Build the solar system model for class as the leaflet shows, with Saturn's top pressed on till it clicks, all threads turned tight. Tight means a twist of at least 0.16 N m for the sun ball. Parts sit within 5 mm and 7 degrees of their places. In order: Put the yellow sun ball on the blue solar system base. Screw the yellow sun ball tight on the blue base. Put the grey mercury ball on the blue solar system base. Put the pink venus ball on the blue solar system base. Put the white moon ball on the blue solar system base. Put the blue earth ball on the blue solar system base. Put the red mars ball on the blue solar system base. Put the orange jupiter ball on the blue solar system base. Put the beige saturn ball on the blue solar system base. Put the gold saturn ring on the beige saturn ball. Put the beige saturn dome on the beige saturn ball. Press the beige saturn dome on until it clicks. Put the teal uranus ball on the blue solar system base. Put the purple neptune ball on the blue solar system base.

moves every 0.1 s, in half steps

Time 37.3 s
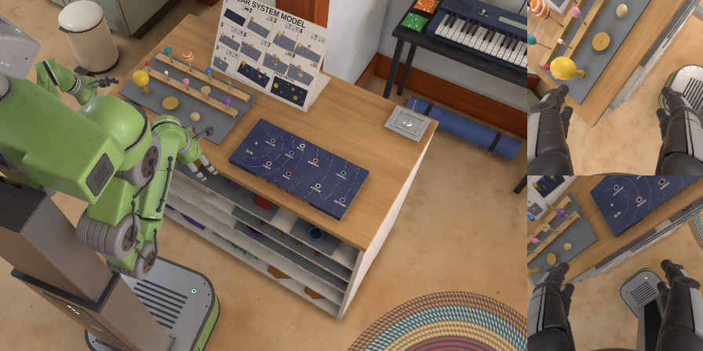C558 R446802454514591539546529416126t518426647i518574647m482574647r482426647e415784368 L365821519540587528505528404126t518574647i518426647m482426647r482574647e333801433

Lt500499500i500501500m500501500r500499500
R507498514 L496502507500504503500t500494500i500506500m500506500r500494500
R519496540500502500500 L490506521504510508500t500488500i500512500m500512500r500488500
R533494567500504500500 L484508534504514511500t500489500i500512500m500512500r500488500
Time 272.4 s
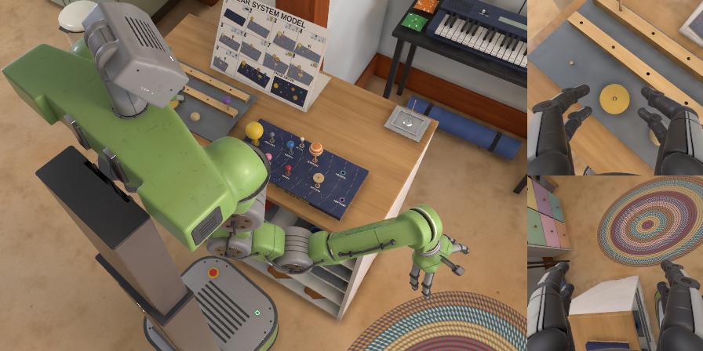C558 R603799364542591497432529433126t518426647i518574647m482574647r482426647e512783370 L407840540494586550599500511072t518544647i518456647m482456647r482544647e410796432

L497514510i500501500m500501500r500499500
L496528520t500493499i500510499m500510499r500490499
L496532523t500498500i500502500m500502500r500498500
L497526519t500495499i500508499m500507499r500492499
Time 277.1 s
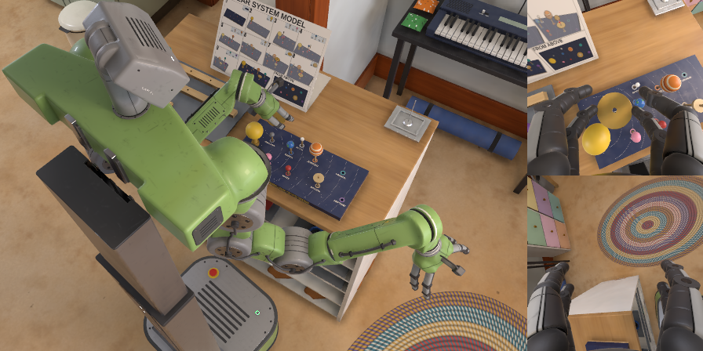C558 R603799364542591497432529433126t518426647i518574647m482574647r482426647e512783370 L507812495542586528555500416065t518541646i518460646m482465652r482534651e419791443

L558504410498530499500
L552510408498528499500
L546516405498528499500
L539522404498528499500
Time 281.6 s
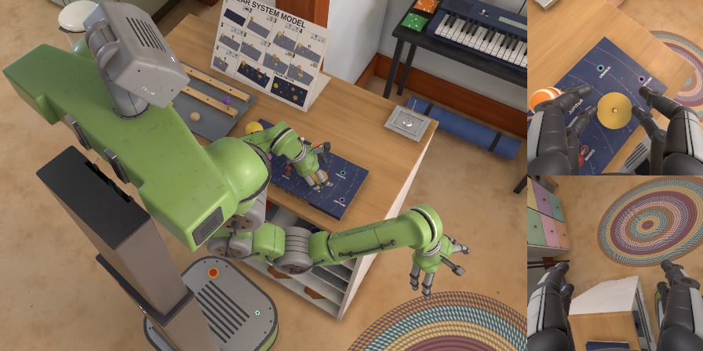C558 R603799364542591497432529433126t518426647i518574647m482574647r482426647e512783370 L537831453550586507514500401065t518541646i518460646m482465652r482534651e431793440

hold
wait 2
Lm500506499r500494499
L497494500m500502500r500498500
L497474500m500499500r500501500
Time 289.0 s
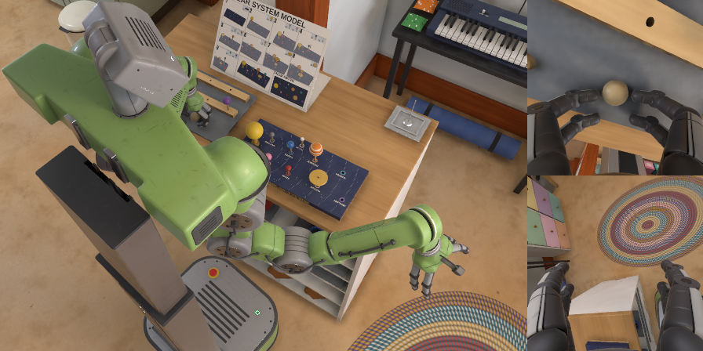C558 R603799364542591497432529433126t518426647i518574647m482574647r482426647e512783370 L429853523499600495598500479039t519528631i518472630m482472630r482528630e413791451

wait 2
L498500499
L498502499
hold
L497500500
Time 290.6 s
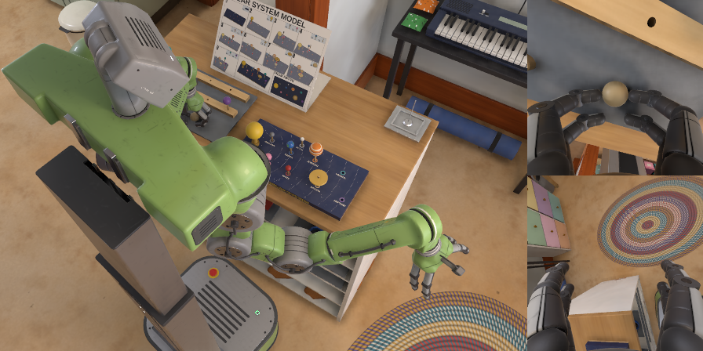C558 R603799364542591497432529433126t518426647i518574647m482574647r482426647e512783370 L429854523499600495598500479033t519525631i518475631m482480630r482520630e413792451

Lm500505500r500495500
Lm500505500r500495500
Lm500505500r500495500
Lm500505500r500495500
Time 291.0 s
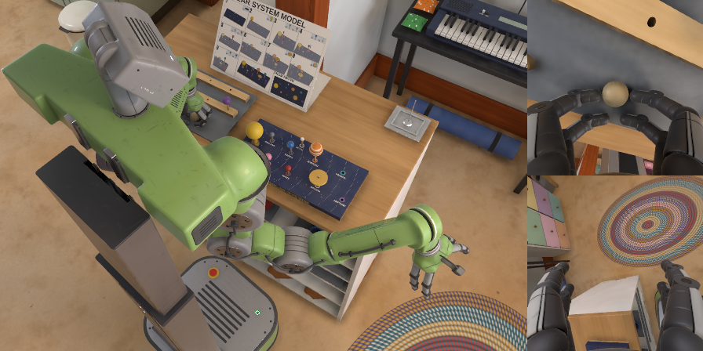C558 R603799364542591497432529433126t518426647i518574647m482574647r482426647e512783370 L429854523499600495598500479035t519526631i518475631m482486630r482514630e413792451

Lm500505500r500495500
Lm500505500r500495500
Lm500505500r500495500
Lm500505500r500495500
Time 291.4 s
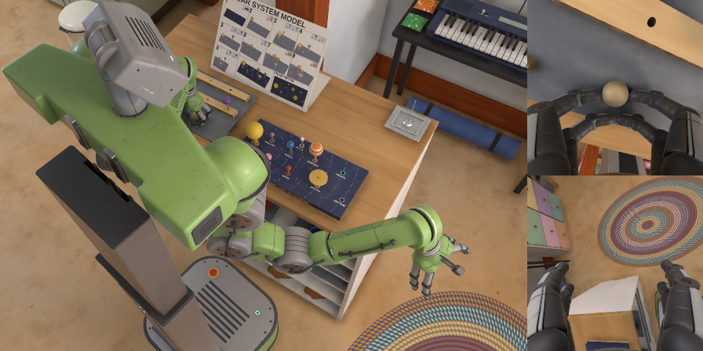C558 R603799364542591497432529433126t518426647i518574647m482574647r482426647e512783370 L429854523499600495598500479035t519526631i518475631m482491630r482508631e413792451

Lm500505500r500495500
Lt500494499i500502499m500501499r500499499
Lt500491498i500507498m500504497r500496497
Lt500491500i500505500m500503500r500497500
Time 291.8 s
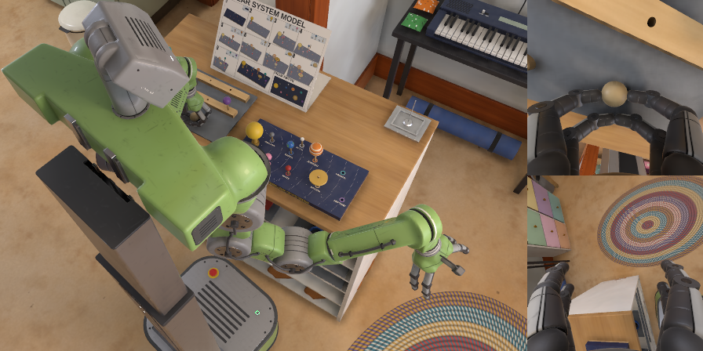C558 R603799364542591497432529433126t518426647i518574647m482574647r482426647e512783370 L429854523499600495598500479029t519521630i518476630m482493630r482506630e413792451

Lt500497500i500501500m500501500r500498500
L498500499t500496499i500505498m500504498r500496498
Lt500495497i500509496m500507495r500493495
hold
Lt500494498i500510497m500508496r500492496
Lt500494498
Li500509497
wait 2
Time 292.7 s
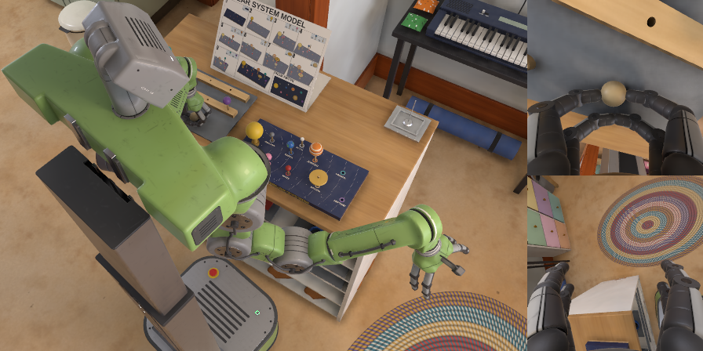C558 R603799364542591497432529433126t518426647i518574647m482574647r482426647e512783370 L429854523499600495598500479028t519520631i518476630m482494630r482505630e413792451

L498492499
L498482499
L499474502
L501468498
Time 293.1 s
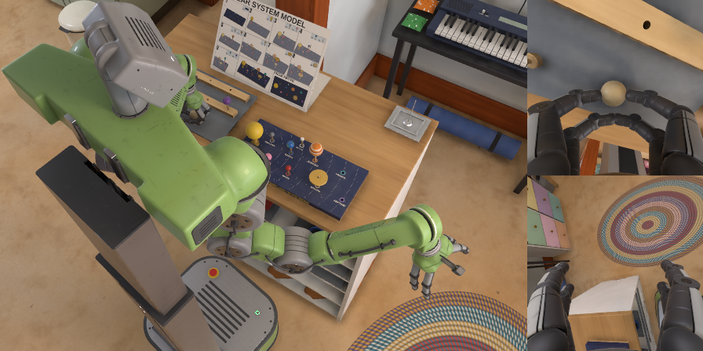C558 R603799364542591497432529433126t518426647i518574647m482574647r482426647e512783370 L429850523499600495598500479028t519519631i518476630m482494630r482505630e413791451

L513454498500504500500
L525442492500510500500
L541428485500516500500
L556422474498520499500
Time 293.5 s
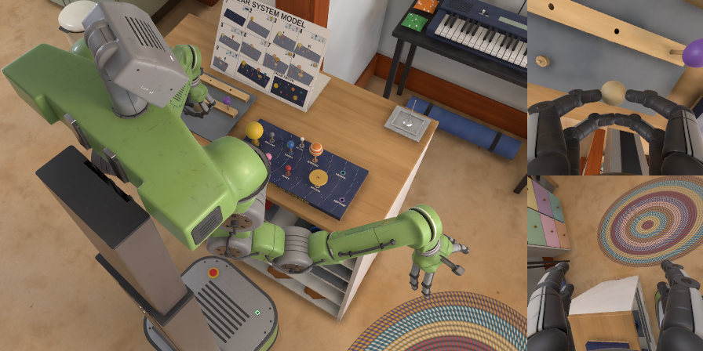C558 R603799364542591497432529433126t518426647i518574647m482574647r482426647e512783370 L436837521499600496596500471027t519519631i518476630m482494630r482505630e414787451

L568424466498524499500
L575430458497526500500
L578438451499530502500
L580448445498532499500
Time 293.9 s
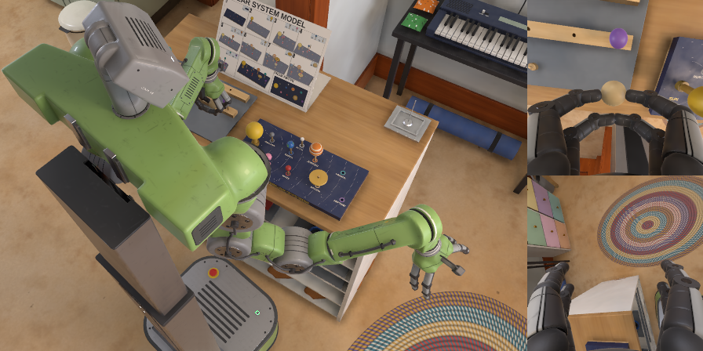C558 R603799364542591497432529433126t518426647i518574647m482574647r482426647e512783370 L452823512497600497588501453027t519519631i518476630m482494630r482505630e416781450

L584458440498534499500
L584466438498534499500
L585472433497534500500
L585478430498536499500
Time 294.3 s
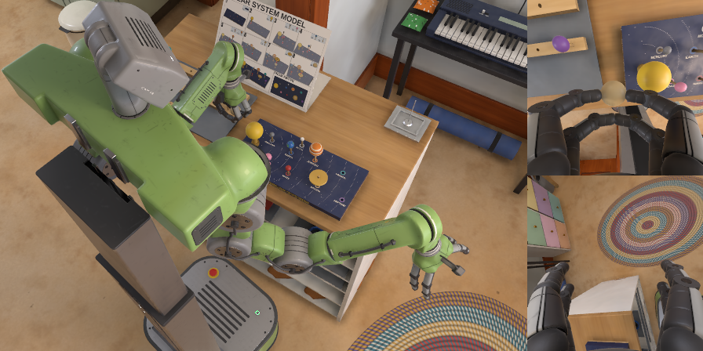C558 R603799364542591497432529433126t518426647i518574647m482574647r482426647e512783370 L468817501496600497576501435027t519519631i518476630m482494630r482505630e420776448

L585484430498536499500
L583490429498534499500
L585494428498532499500
L583500426498532499500
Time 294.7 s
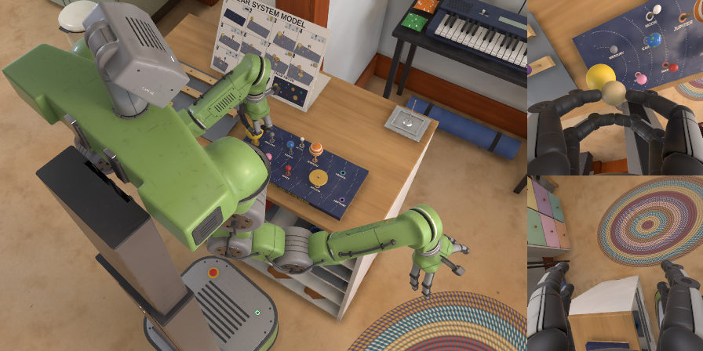C558 R603799364542591497432529433126t518426647i518574647m482574647r482426647e512783370 L488814484495600498556501417027t519519631i518476630m482494630r482505630e426773448

L583504426497532497500
L583508426497530497500
L580514426500528497500
L579518425500526497500
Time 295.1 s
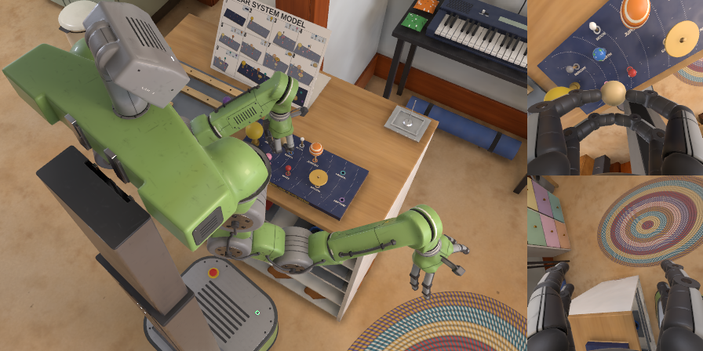C558 R603799364542591497432529433126t518426647i518574647m482574647r482426647e512783370 L505817469494600499537501407027t519519631i518476630m482494630r482505630e436773447

L578524427500526497500
L578528427500524497500
L570536433500520497500
L559542442498516496500
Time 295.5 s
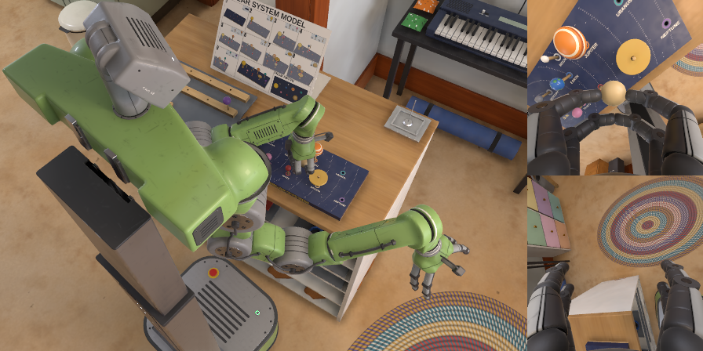C558 R603799364542591497432529433126t518426647i518574647m482574647r482426647e512783370 L521823455494600500521501402027t519519631i518476630m482494630r482505630e448775444

L538544461497512497500
L517540480t500493497
L505526494500502497500
L498512499
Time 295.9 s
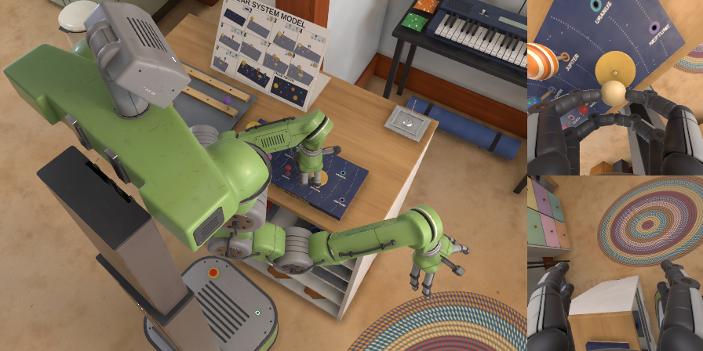C558 R603799364542591497432529433126t518426647i518574647m482574647r482426647e512783370 L525830451494600499517500401027t519519631i518476630m482494630r482505630e452777442

hold
hold
hold
L499500502
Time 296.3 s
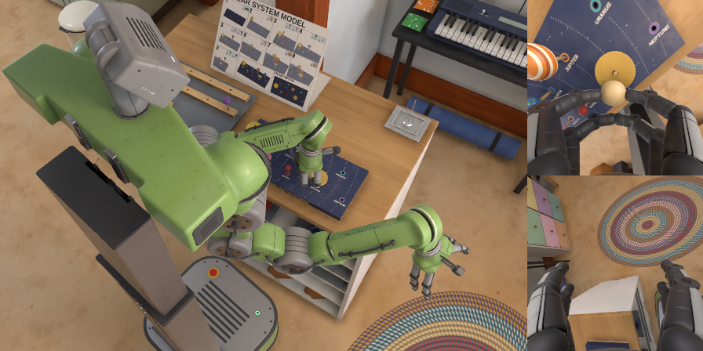C558 R603799364542591497432529433126t518426647i518574647m482574647r482426647e512783370 L525831451495600499517500401027t519519631i518476631m482494630r482505630e452778442

hold
hold
Le494462500
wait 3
L510500501
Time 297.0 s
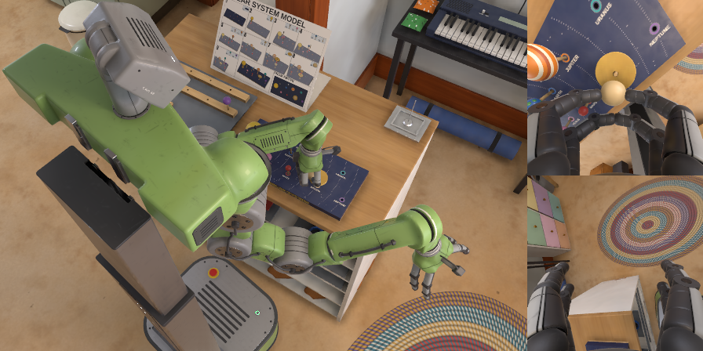C558 R603799364542591497432529433126t518426647i518574647m482574647r482426647e512783370 L525831451495600499517500402027t519519631i518476631m482494630r482505630e452778442

L521502500i501509498
L523504501
L517506501
L509506502i501510496m500509496r500491496
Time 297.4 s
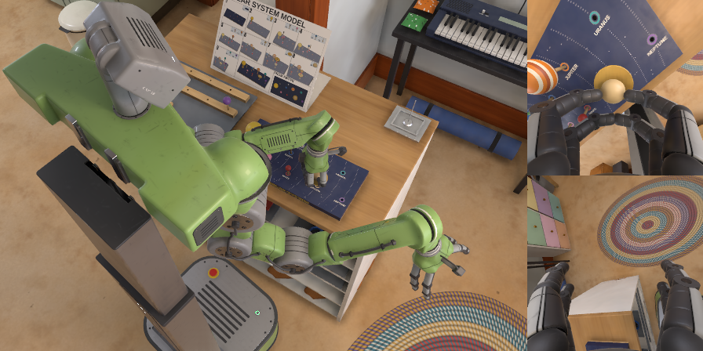C558 R603799364542591497432529433126t518426647i518574647m482574647r482426647e512783370 L530832451495600499517500401026t519518631i518476631m482494630r482505630e457776443

L502504501
L496504499
hold
hold
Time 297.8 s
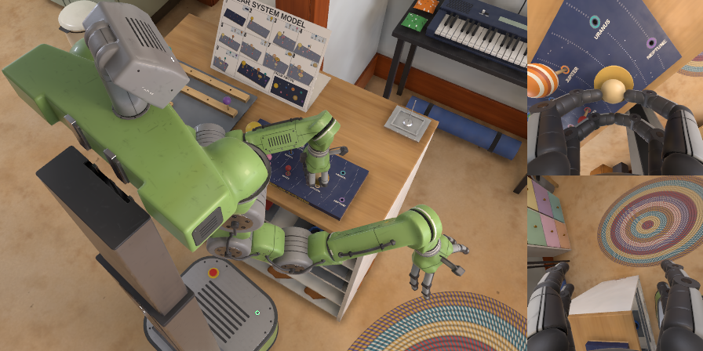C558 R603799364542591497432529433126t518426647i518574647m482574647r482426647e512783370 L531832451495600499517500402026t519518631i518476631m482494631r482505631e457776443

hold
L496506499
L494510498
L493512499
L493514499
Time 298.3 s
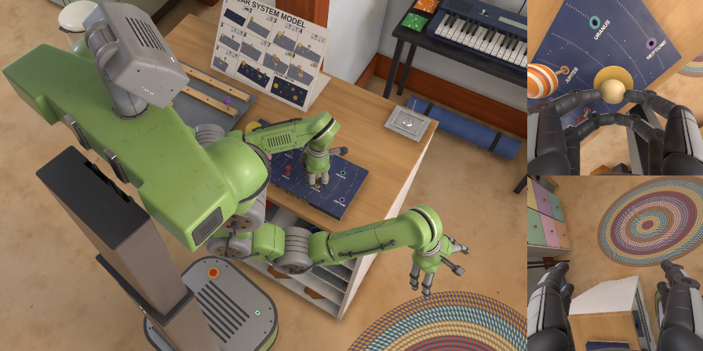C558 R603799364542591497432529433126t518426647i518574647m482574647r482426647e512783370 L531832451496600500517500402026t519518630i518475631m482494631r482505631e457777443

L497498500500500500500
hold
L498498499
hold
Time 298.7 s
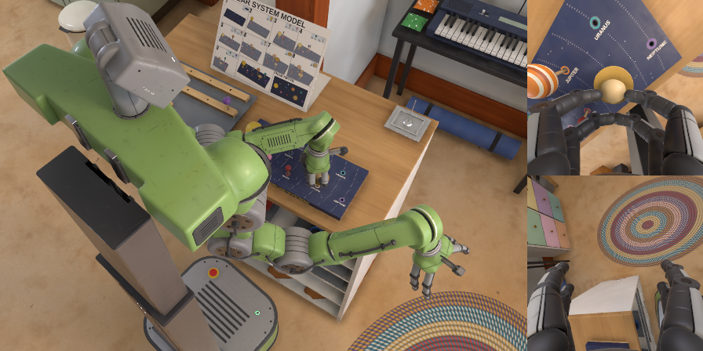C558 R604799364542591497432529433126t518426647i518574647m482574647r482426647e512783370 L531832451496600500517500402026t519518631i518476631m482494631r482505631e457777443

hold
hold
hold
hold
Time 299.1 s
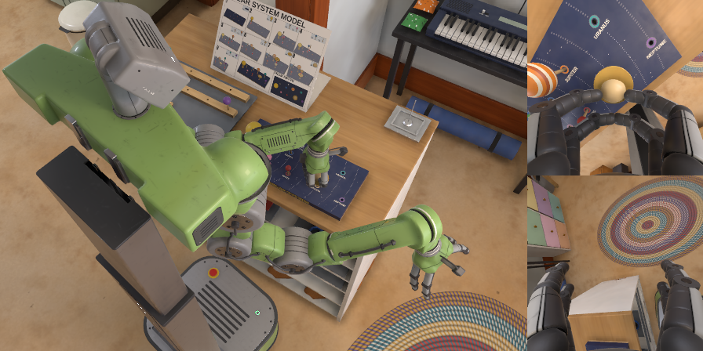C558 R603799364542591497432529433126t518426647i518574647m482574647r482426647e512783370 L530832451496600500517500402026t519518631i518476631m482494631r482505631e456777443

hold
L496496499499500502500
hold
L497494500499500507500
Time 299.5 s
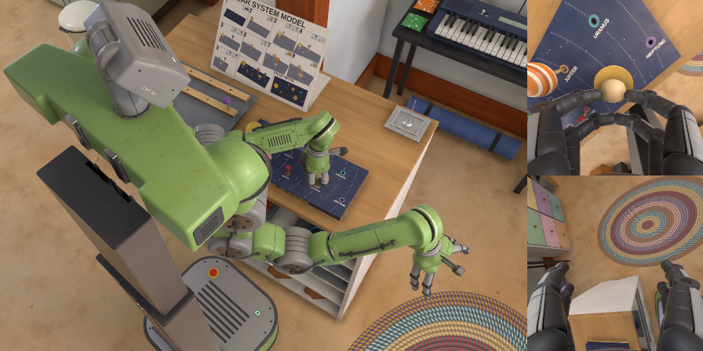C558 R603799364542591497432529433126t518426647i518574647m482574647r482426647e512783370 L530832451495600499517500402026t519518631i518476631m482494631r482505631e457777443

L499494502500500513500
L502494501499500517500
L503496500499500520500
L504494501500500516500i501509496
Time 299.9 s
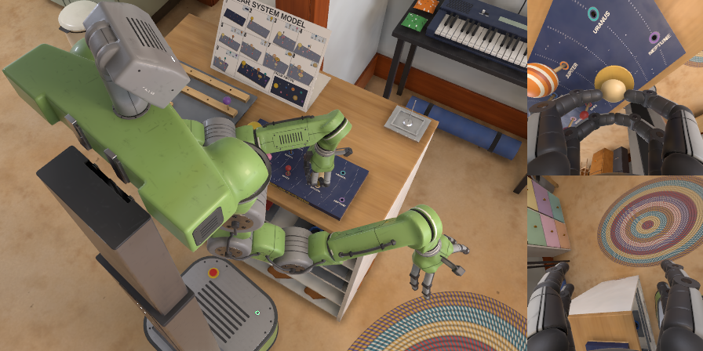C558 R603799364542591497432529433126t518426647i518574647m482574647r482426647e512783370 L531831451484599498517501402026t519518631i518476631m482494631r482505631e464771443

L500494500499500510500i501509496
L497496500499500504500i501509496
Li501510496
L496498499500500500500i501510496
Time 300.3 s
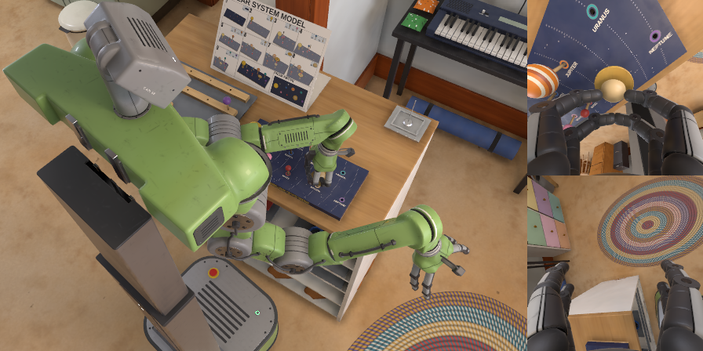C558 R603799364542591497432529433126t518426647i518574647m482574647r482426647e512783370 L531831451479598498517502401026t519518631i518476631m482494631r482505631e467768444

Li501510496
Li501510496
Li501510496
Li501510496
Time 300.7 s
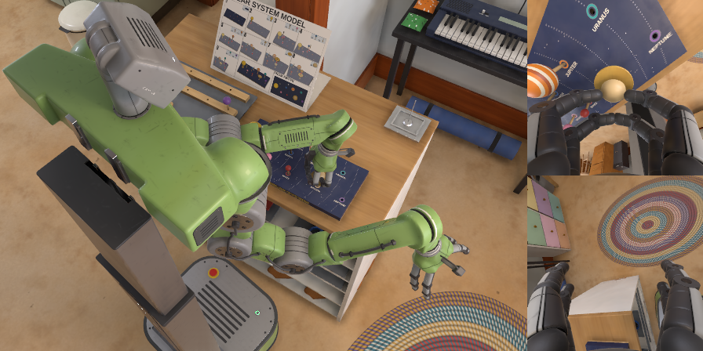C558 R603799364542591497432529433126t518426647i518574647m482574647r482426647e512783370 L531831451479598498517502401026t519518631i518476631m482494631r482505631e467768444

Li501510496
L498500499i501510496
Li501510496
L500500500i502510496
Li502510496
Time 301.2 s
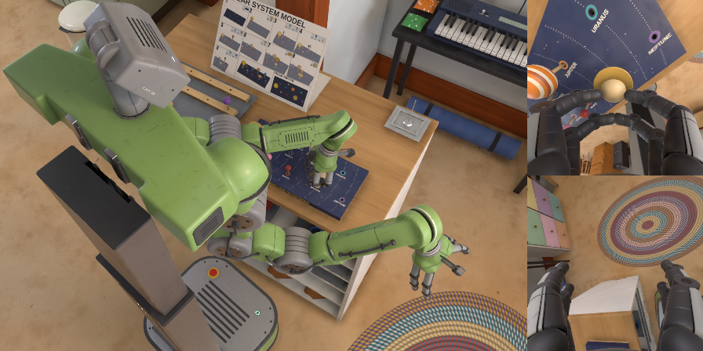C558 R603799364542591497432529433126t518426647i518574647m482574647r482426647e512783370 L531831451479598498517502401026t519518631i518476631m482494631r482505631e468768444

Li502510496
Li502510496
Li502510496
Li502510496
Li502510496
Li502510496
Li502510496
L496498499i502510496
L494498500i502510496
Li502510496
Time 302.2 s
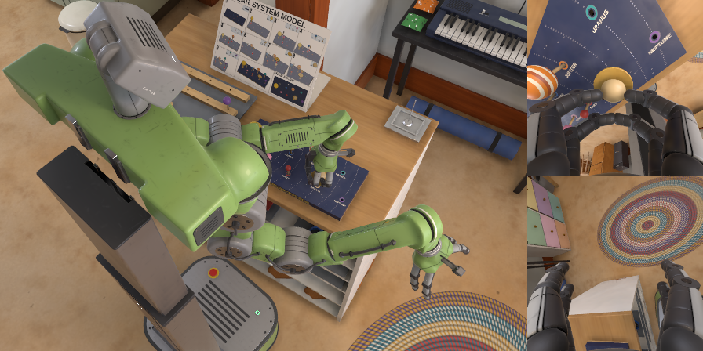C558 R603799364542591497432529433126t518426647i518574647m482574647r482426647e512783370 L531831451479598498517502401026t519518631i518476631m482494631r482505631e468768444

Li502510496
Li502510496
Li502510496
Li502510496
L497500500i502510496
L497502500i502510496
Li502510496
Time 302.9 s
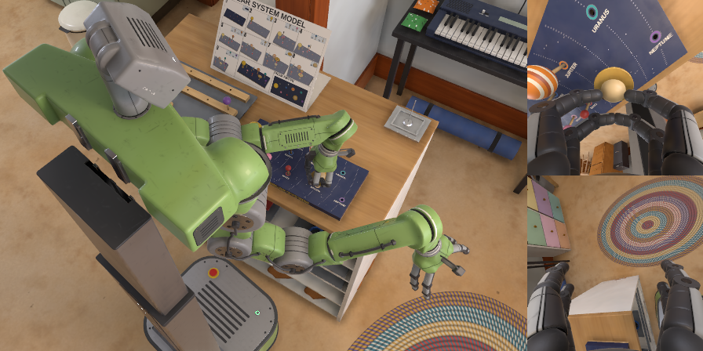C558 R603799364542591497432529433126t518426647i518574647m482574647r482426647e512783370 L531831451479598498517502401026t519518631i518476631m482494631r482505631e468768444

L496502499i502510496
L496502499i502510496
L496504499i502510496
L496502502i502510496
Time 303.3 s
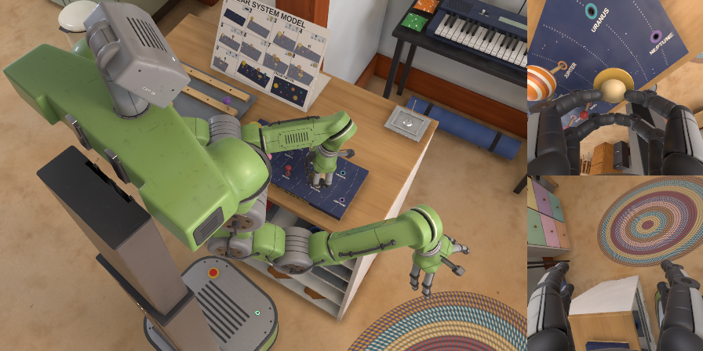C558 R603799364542591497432529433126t518426647i518574647m482574647r482426647e512783370 L531832451479598498517502402026t519518631i518476631m482494631r482505631e467769444

Li502510496
L494500500i502510496
L494500500i502510496
Li502510496
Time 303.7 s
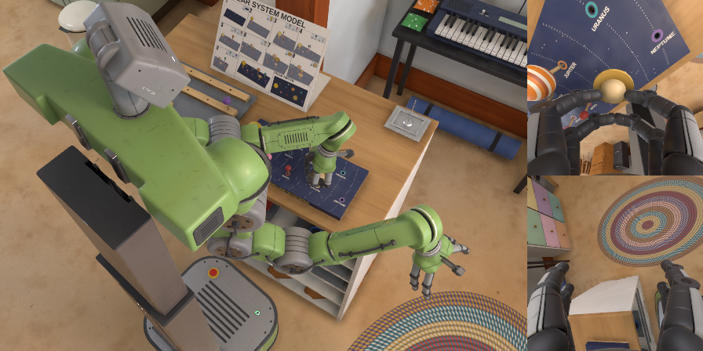C558 R603799364542591497432529433126t518426647i518574647m482574647r482426647e512783370 L531832451479598498517502402026t519518631i518476631m482494631r482505631e467769444

Li502510496
Li502510496
Li502510496
Lt500497498i501505498m500505497r500495497
Lt500500501i500501500m500501500r500499500
Lt500501500i500499500m500499500r500501500
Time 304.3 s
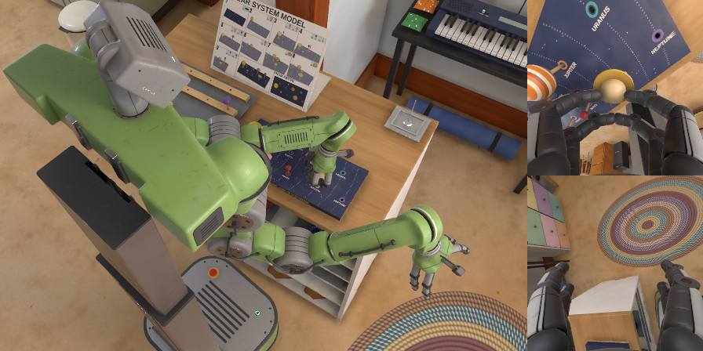C558 R603799364542591497432529433126t518426647i518574647m482574647r482426647e512783370 L531832451479598498517502401026t519518631i518476631m482494631r482506632e467769444

Lt500502500i500498500m500498500r500502500
Lt500503499i500497500m500498499r500502499
Lt500504500i500495500m500495499r500505499
Lt500508499i500491502m500485499r500515499
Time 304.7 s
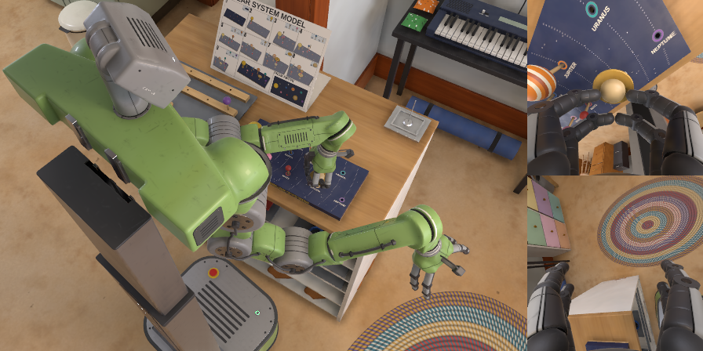C558 R603799364542591497432529433126t518426647i518574647m482574647r482426647e512783370 L531833451479598498517502401032t519521631i518473631m482491631r482508631e467769444

Lt500508500i500490506m500481500r500519500
Lt500505500i500494504m500485500
Lt499501501i500499500r500509500
Lt499499500i500503495
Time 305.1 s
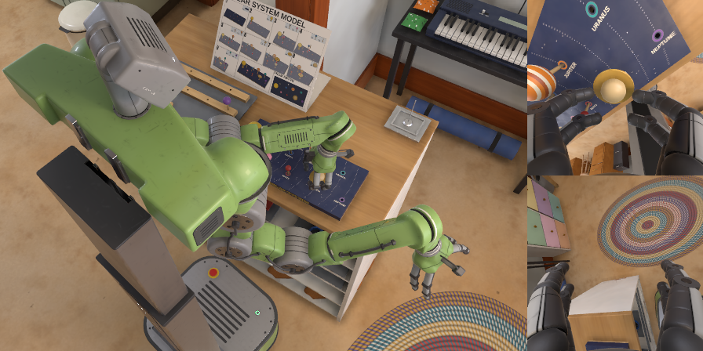C558 R603799364542591497432529433126t518426647i518574647m482574647r482426647e512783370 L531832451479598498517502401047t519529631i518465635m482474631r482526631e467769444

Li500504496
L497496500501500496500i500504497
L496494499500500487500i500504499
L496494499501500480500i500504499
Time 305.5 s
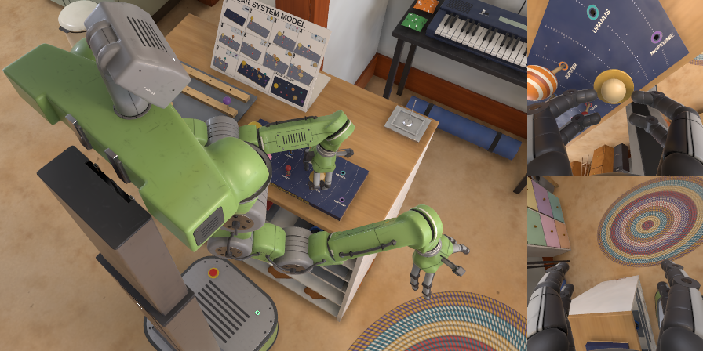C558 R603799364542591497432529433126t518426647i518574647m482574647r482426647e512783370 L531832451482598498517501402041t518528631i518470631m482473631r482528631e465771444

L494494500502500476500
L494494500501500480500
hold
hold
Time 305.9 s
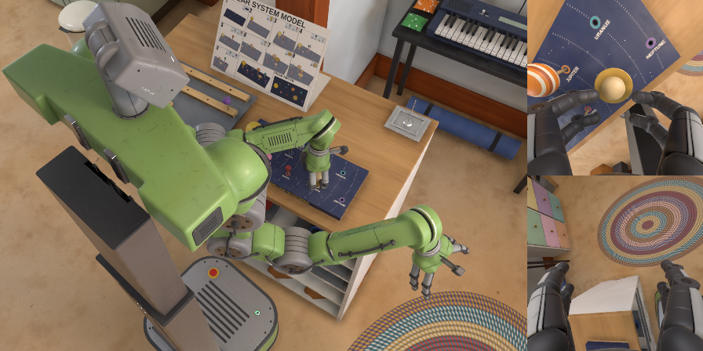C558 R603799364542591497432529433126t518426647i518574647m482574647r482426647e512783370 L531831451495600499517500401039t518527631i518472630m482473631r482528631e457776443

L500500500500500500500
hold
L497498500t500495500i500505500m500506500r500494500
L496498505t500490500i500511500m500511500r500488500
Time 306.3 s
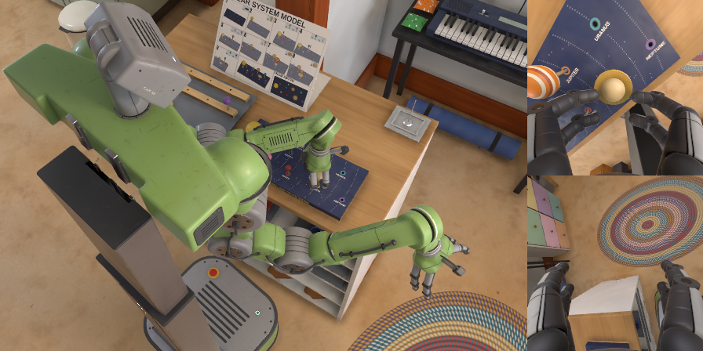C558 R604799364542591497432529433126t518426647i518574647m482574647r482426647e512783370 L531831451495600499517500401037t518527631i518473630m482473631r482527631e457776443

L495496506t500489500i500512500m500512500r500488500
L497494503t500492500i500505500m500505500r500494500
Lt500495500i500505500m500505500r500496500
Lt500503499i500506498m500506497r500494497
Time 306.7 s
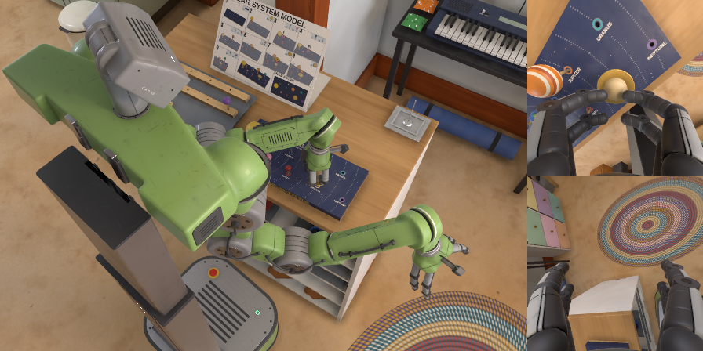C558 R603799364542591497432529433126t518426647i518574647m482574647r482426647e512783370 L531831452495600499517500402016t518515631i518483631m482483631r482516631e458776443

Lt500503500i500502500m500502500r500498500
L496498499t500501500m500501500r500499500
Lt500494498i500507497m500507497r500493497
Lt500497500i500500501m500499500r500501500
